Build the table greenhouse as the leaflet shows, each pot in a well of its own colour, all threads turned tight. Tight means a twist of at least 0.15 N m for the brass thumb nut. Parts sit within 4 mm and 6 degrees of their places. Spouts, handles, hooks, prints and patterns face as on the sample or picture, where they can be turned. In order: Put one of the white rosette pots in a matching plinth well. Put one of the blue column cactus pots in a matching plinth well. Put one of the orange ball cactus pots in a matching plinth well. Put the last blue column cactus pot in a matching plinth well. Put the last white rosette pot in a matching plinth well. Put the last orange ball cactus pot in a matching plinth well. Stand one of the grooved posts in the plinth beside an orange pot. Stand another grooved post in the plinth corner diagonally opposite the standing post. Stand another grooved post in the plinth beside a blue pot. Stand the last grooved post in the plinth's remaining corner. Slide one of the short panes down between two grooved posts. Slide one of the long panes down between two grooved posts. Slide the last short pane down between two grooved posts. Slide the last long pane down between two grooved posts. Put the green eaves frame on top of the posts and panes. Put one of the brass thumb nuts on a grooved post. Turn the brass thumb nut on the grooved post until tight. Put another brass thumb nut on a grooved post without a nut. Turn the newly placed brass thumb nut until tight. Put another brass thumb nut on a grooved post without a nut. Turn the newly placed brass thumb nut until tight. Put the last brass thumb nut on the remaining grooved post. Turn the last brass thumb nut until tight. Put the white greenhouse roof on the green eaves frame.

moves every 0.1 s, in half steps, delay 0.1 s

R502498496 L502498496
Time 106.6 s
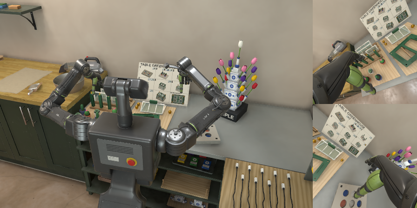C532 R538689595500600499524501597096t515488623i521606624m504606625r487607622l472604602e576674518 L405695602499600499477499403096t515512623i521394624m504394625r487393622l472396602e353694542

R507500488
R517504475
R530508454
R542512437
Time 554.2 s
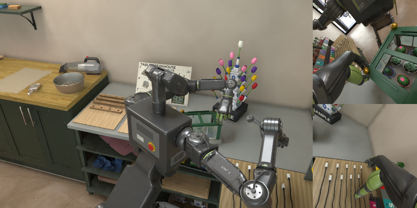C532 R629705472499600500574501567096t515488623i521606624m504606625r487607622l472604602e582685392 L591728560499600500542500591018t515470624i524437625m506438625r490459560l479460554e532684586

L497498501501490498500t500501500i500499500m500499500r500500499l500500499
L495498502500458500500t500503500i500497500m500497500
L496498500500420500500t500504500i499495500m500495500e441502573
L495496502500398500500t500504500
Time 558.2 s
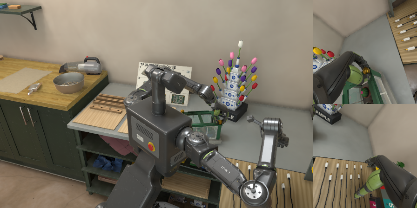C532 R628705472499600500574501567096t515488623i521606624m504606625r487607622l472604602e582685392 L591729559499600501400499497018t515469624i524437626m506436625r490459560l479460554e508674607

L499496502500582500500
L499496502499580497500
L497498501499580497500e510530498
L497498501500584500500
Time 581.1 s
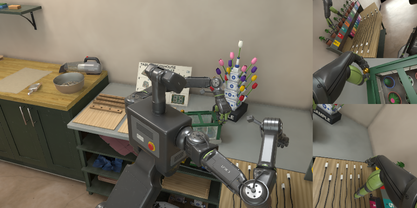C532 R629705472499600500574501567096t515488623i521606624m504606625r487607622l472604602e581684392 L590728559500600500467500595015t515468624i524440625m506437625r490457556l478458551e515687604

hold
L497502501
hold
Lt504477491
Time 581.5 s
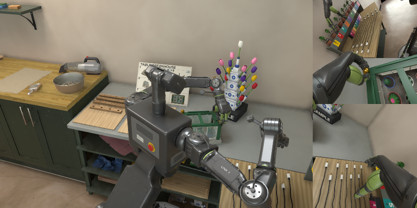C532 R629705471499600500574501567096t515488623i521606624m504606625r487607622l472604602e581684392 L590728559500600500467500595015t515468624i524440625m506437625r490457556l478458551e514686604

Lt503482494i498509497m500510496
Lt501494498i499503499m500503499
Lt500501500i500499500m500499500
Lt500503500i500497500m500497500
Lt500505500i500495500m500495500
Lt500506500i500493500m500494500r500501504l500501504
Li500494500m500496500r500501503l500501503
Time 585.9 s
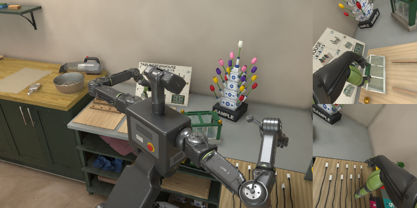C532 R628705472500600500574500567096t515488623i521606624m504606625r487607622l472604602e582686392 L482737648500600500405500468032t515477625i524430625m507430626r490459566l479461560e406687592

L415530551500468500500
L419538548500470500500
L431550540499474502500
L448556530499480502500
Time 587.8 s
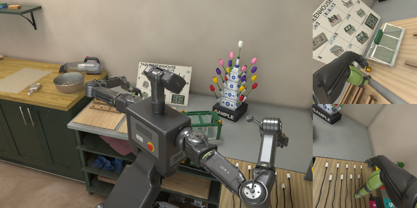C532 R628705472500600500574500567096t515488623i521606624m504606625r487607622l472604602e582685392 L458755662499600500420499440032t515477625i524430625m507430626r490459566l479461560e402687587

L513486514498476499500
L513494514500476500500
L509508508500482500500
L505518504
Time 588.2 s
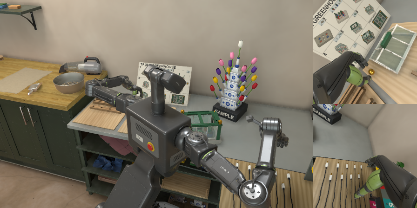C532 R628705472500600500574500567096t515488623i521606624m504606625r487607622l472604602e581685392 L461753664500600499432499427032t515477625i524430625m507430626r490459566l479461560e403686588

L502514501500496500500
L502504501
L502498501500500500500
hold
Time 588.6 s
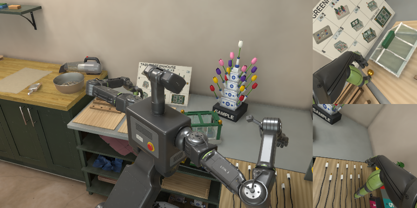C532 R628705472500600500574500567096t515488623i521606624m504606625r487607622l472604602e582685392 L461755665500600499434499425032t515477625i524430625m507430626r490459566l479461560e403685589

hold
L502514501
L502530501501500503500
L502536501
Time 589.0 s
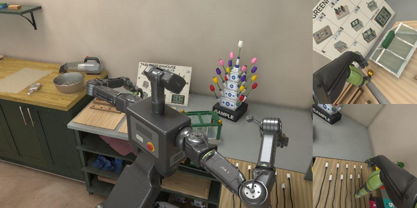C532 R628705472500600500574500567096t515488623i521606624m504606625r487607622l472604602e581685392 L461757665500600499434499425032t515477625i524430625m507430626r490459566l479461560e404686590

L502532501
L502518501
hold
hold
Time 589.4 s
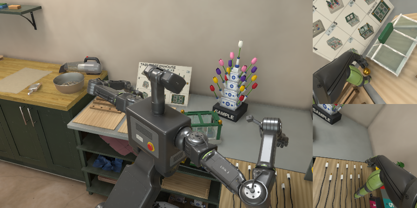C532 R628705472500600500574500567096t515488623i521606624m504606625r487607622l472604602e581685392 L461763665499600500434499425032t515477625i524430625m507430626r490459566l479461560e405686591

hold
Lt500494500i500505500m500506500
hold
Lt500494500i500505500m500506500
Lt500494500i500505500m500506500
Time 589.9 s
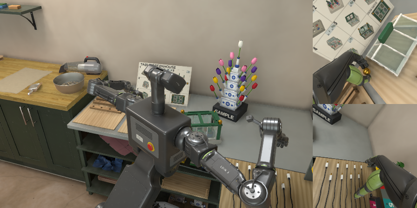C532 R628705472500600500574500567096t515488623i521606624m504606625r487607622l472604602e581685392 L461763665499600500434499425024t515473625i524434625m507434626r490459566l479461560e405686591

Lt500494500i500505500m500506500
Lt500498499i499501500m500502499
Lt500493497i499501499m499503498r500500499l500500499
Lt500488496i499503498m499504497r500500497l500500498
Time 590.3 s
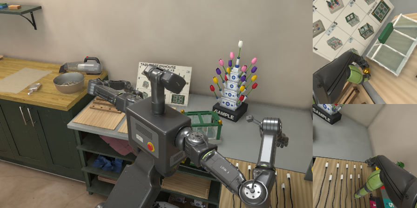C532 R628705472500600500574500567096t515488623i521606624m504606625r487607622l472604602e581685392 L461763665499600500434499425019t515471625i524437626m507437626r490459566l479461560e405686591

Lt501486496i499505498m499506497l501500497
Lt501488497r500500497
L500488500i499506499m500506498r500500497l501499497
L501472498r500500497
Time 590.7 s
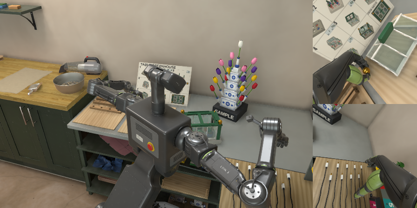C532 R628705472500600500574500567096t515488623i521606624m504606625r487607622l472604602e581685392 L461763665499600500434499425017t516469624i524437625m506437625r490460563l479461557e405686591

L503450499t500489497r500500497l500500498e487504486
L507430499500498500500r500500497l500500498
L523418497500494500500
L544416493498490499500r500499497l500499498
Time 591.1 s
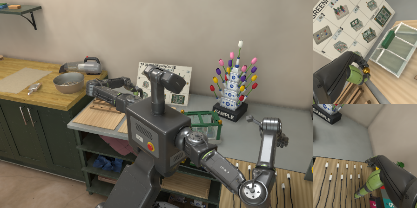C532 R628705472500600500574500567096t515488623i521606624m504606625r487607622l472604602e582685392 L462751665499600500435499424017t515469624i524437625m506437625r490460559l479461554e403686588

L567424491498484499500
L584442492500478500500
L595458491500474500500r499499499l500499499
L601470487501472498500
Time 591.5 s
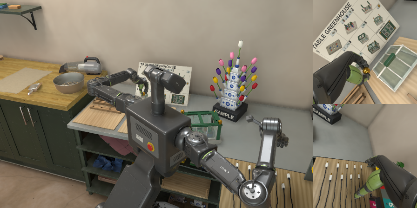C532 R628705472500600500574500567096t515488623i521606624m504606625r487607622l472604602e582685392 L477737663499600500445499416017t515469624i524437625m506437625r490459557l479460552e408686595

L601478482501472498500
L601480478500472500500
L603482472500470500500
L600482469500470500500
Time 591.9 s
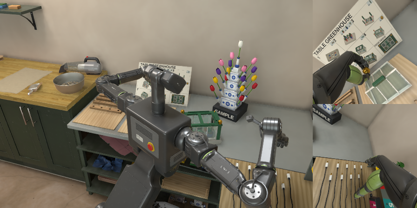C532 R628705472500600500574500567096t515488623i521606624m504606625r487607622l472604602e582685392 L499732659500600500464500407017t515469624i524437626m506437625r490458556l478459551e422688607

L598484464500472500500e591498552
Re496492500 L597482461500472500500e598494546
L594482457500470500500e606494541
L589484455500470500500e610496532
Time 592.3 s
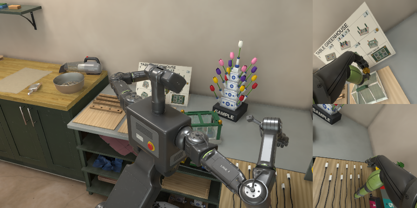C532 R628705472500600500574500567096t515488623i521606624m504606625r487607622l472604602e581684392 L518729652500600501482501402017t515469624i524437626m506437625r490458556l478459551e438687615

Re504506502 L590482451501470498500e614494523
L588484446498470499500e620492514
L587482444498472499500e622488504
L584482440498472499500e615472495
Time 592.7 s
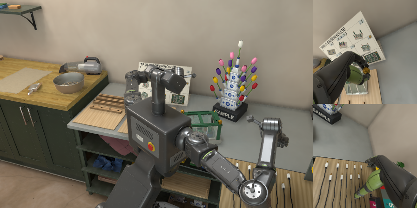C532 R628705472499600500574501567096t515488623i521606624m504606625r487607622l472604602e581685392 L540725640500600500507500400017t515469624i524437626m506437625r490458556l478459551e469686620

L581484437500472500500e611454484
L579480436500472500500e609440473
L574482434500472500500e605440462
L574480429500470500500e602436450
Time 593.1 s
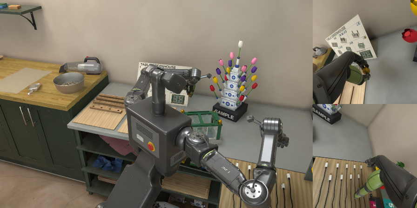C532 R629705472499600500574501567096t515488623i521606624m504606625r487607622l472604602e581685392 L558722627499600500528501404017t515469624i524437626m506437625r490458556l478459551e493674615

L570484428498472499500e599442440
L569484425498472499500e595448430
L565484423500472500500e593456420
L564484421500472500500e589472414
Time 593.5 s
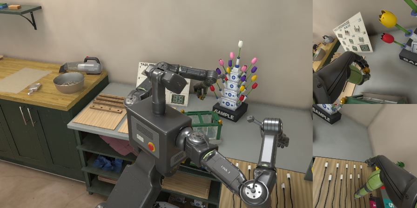C532 R629705472499600500574501567096t515488623i521606624m504606625r487607622l472604602e581685392 L574719611499600500549501413017t515469624i524437626m506437625r490458556l478459551e514663600

L559490423501474498500e579496421
L552496429499478497500e572514428
L538506440498482499500e556522439
L524514460498488499500e540522458
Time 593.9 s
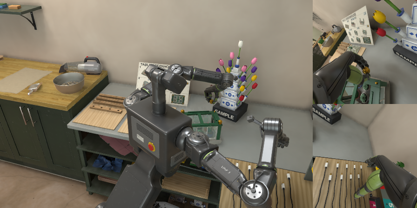C532 R629705471499600500574501567096t515488623i521606624m504606625r487607622l472604602e581685392 L587717595500600501564501423017t515469624i524437625m506437625r490458556l478459551e529664584

L512514477500492500500e523516473
hold
L498500499
hold
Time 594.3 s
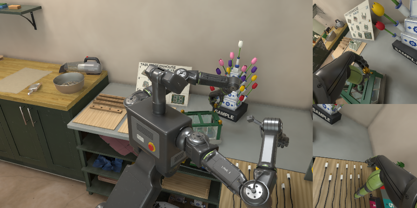C532 R629705472499600500574501567096t515488623i521606624m504606625r487607622l472604602e582685392 L590720591499600501568501427017t515469624i524437625m506437625r490458556l478459551e532666581

hold
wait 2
L494498499
hold
L493496501
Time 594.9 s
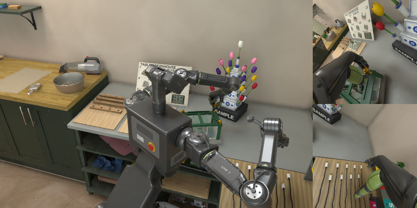C532 R629705472499600500574501567096t515488623i521606624m504606625r487607622l472604602e581685392 L589720591499600501568501426017t515469624i524437625m506437625r490458556l478459551e532666581

Lt499490497i499506498r500499499
hold
L498500499
L498510499
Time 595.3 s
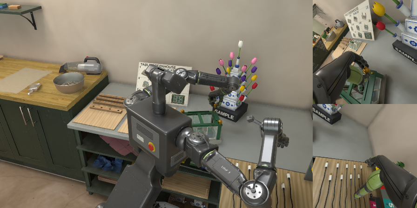C532 R629705472499600500574501567096t515488623i521606624m504606625r487607622l472604602e581685392 L589720591499600501568501426017t514469624i524438625m506437625r490458556l478459551e531666582

L497524501
L497530501e504526506
L497528501t502489497l500499500e504528506
L497518501
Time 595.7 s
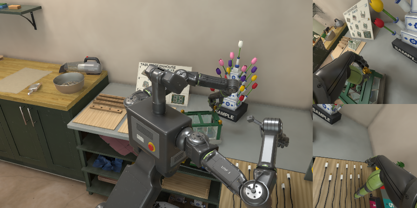C532 R629705472499600500574501567096t515488623i521606624m504606625r487607622l472604602e581685392 L589724591499600501568501426017t514469624i523438625m506437625r490457556l478459551e532669582

hold
hold
L496500498500506500500
L496502500500518500500t501490498i499504499m500505498e495508513
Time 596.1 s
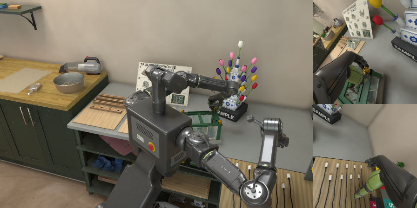C532 R629705472499600500574501567096t515488623i521606624m504606625r487607622l472604602e581685392 L589727591499600500567501426017t514469624i523438625m506437625r490457556l478458551e532671583

L497502501500552500500t501492498
L497500501501586498500i500504499m500504499
L496496500501604498500t501493498i500503499r500500501
L496496500500606500500m500503499l501501501e434472559
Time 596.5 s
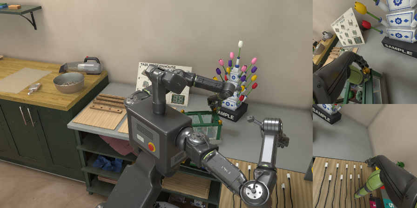C532 R629705472499600500574501567096t515488623i521606624m504606625r487607622l472604602e581685392 L589728591500600501526501404018t515470625i524438625m506438625r490457556l478458551e523669594

L496498498500606500500t500494499r500500502
L496498498500608500500m500502499l501501501
L496498498500608500500e422504556
L496498498500606500500l500500501
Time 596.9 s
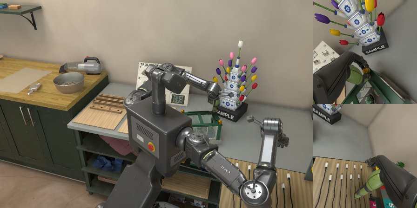C532 R629705472499600500574501567096t515488623i521606624m504606625r487607622l472604602e581685392 L589728591500600500458500409018t515470625i524437625m506438626r490458557l478459552e511667603

L498496499500602500500i500502499r500501501
L498496499500600500500t500495499r500501502l500501501e440524533
L497498501500592500500t500496499i500502500m500502499l501501502
L497496501500584500500t500495499
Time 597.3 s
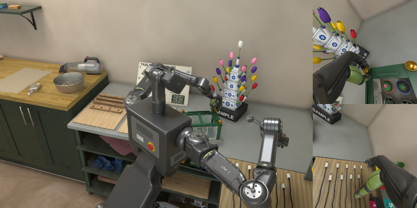C532 R628705472499600500574501567096t515488623i521606624m504606625r487607622l472604602e581685392 L589728590499600501406499465018t515470625i524437625m506437626r490458559l478459553e496670613

L499496502500582500500t500494498m500503499
L499498502498580499500t499495498
L497498501500578500500t499496499m500502499r500500501e513554501
Re500498500 L497496501501584498500l500500501e536572492
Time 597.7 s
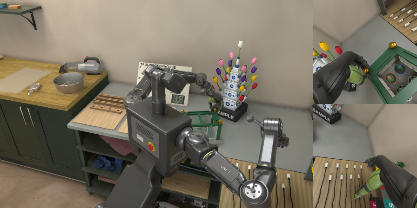C532 R629705472499600500574501567096t515488623i521606624m504606625r487607622l472604602e581685392 L589728591499600500405499531018t515470624i524437626m506437626r490458560l479460555e494681615

L497498501500594500500t500494499i499503499
L497500503500602500500t500493498m500502499r500500499l500500499
L497498501501608498500
L496498498501592498500
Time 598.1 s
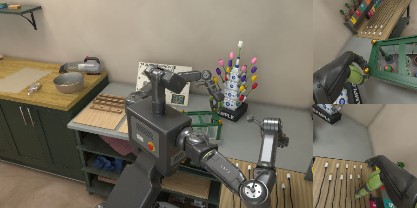C532 R629705472499600500574501567096t515488623i521606624m504606625r487607622l472604602e581685392 L589728591499600500448500585018t515470624i524437625m506438625r490458560l478460555e509689608

L496498498500552500500
L496496500502516501500
Lt499495499m500502500
hold
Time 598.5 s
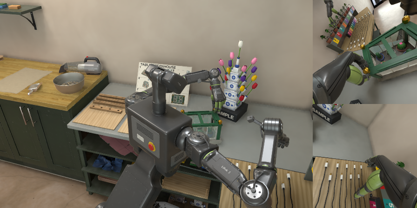C532 R629705471499600500574501567096t515488623i521606624m504606625r487607622l472604602e581685392 L589728591500600499478501598018t515470624i524437625m506437625r490459560l478460554e515689604

L497498501
Lt500495499l500500501
L499498502
hold
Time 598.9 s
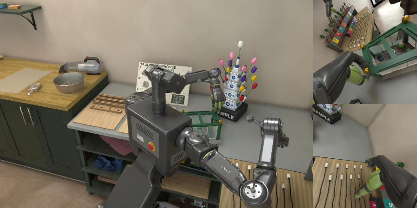C532 R629705472499600500574501567096t515488623i521606624m504606625r487607622l472604602e581685392 L589728591500600500478500598018t515470624i524437625m506437626r490459560l478460554e515688603

hold
L497498501502494501500r500500501
L497498501500482500500t500498500i500501500m500501500r500500501
L497498501501450498500t500501500i500499500m500499500r500500499
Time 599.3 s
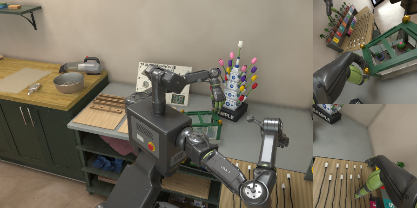C532 R629705472499600500574501567096t515488623i521606624m504606625r487607622l472604602e581685392 L589728591499600501475499597018t515470625i524437625m506437626r490459560l478460555e514689605

L495498502501418498500t500503500i500497500m500497500r500500499
L493498501500406500500t500505500i500495500m500495500e415496546
L496498498498404499500
L499498497498406499500i500497500
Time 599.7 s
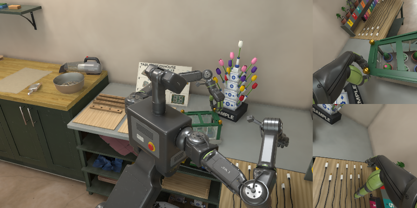C532 R628705472499600500574501567096t515488623i521606624m504606625r487607622l472604602e581685392 L589728591499600501432499573025t515473625i524434626m506434626r490459560l478460555e501689612

L499498497498414499500i500499500m500499500r500500502l500500502
L499498497499416497500t501500500r500500503l501501503
L497498497501416498500r500499503
L496496498500414500500r500500502l501501502
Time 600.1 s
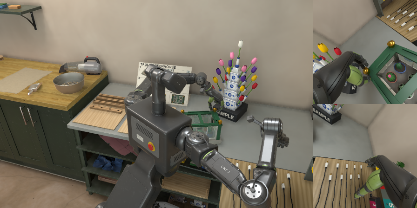C532 R629705471499600500574501567096t515488623i521606624m504606625r487607622l472604602e581685392 L589728591500600501401499516029t515476625i524431626m506432626r490459562l478460557e493684616

L498496499498406499500r500500502l500500502
L499498502498400499500
L497498501500398500500r500501502
L498498499500398500500
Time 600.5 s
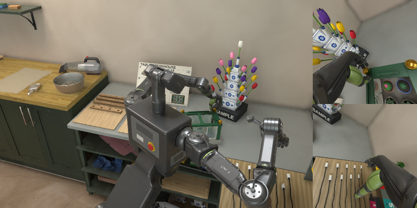C532 R628705472499600500574501567096t515488623i521606624m504606625r487607622l472604602e581685392 L589728591499600500413499450029t515475625i524431626m506432626r490458564l479461559e498679613

L499498502500398500500e577488452
L497498501500398500500
L496498498500398500500e574476438
L497500497499400502500e571448426
